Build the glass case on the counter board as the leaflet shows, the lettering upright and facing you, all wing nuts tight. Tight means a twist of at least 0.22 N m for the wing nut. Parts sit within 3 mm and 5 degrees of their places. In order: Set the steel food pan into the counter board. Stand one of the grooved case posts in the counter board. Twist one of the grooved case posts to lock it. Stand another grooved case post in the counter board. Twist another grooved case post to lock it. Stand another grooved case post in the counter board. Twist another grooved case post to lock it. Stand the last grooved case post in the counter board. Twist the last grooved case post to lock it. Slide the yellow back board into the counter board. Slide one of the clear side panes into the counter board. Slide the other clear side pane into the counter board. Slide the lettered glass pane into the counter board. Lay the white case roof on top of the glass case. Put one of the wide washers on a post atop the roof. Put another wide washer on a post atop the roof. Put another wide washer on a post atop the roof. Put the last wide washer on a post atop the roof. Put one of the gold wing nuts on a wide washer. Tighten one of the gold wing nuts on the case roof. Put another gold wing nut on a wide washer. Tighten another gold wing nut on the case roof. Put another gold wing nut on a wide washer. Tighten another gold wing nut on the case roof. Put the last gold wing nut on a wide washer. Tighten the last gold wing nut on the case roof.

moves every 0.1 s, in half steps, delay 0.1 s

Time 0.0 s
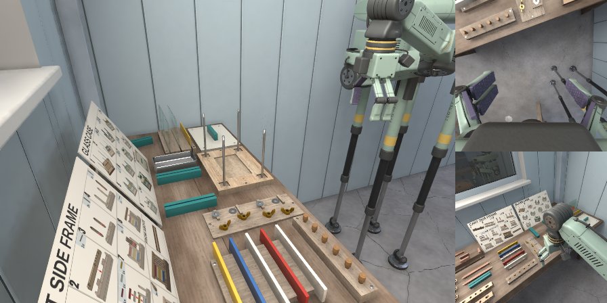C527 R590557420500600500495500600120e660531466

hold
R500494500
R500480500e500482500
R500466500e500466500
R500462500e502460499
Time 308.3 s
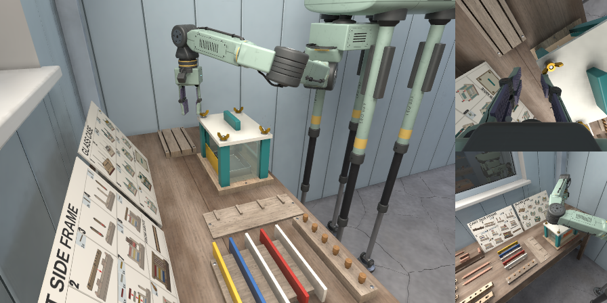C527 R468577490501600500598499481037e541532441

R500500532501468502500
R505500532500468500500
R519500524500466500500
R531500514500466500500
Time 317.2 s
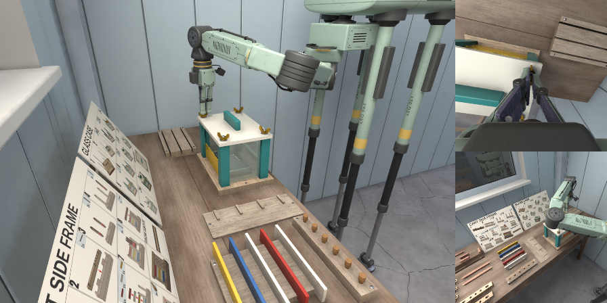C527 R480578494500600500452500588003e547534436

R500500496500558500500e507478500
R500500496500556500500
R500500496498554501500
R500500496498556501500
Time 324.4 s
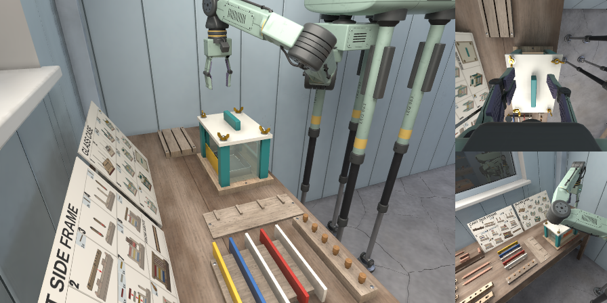C527 R493555497500600500594500534060e555520437

hold
hold
hold
hold
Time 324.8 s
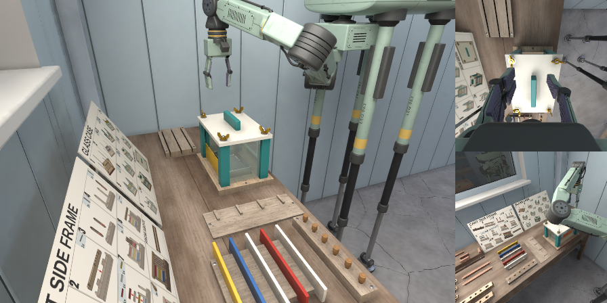C527 R493555497500600500594500534060e555520437

done
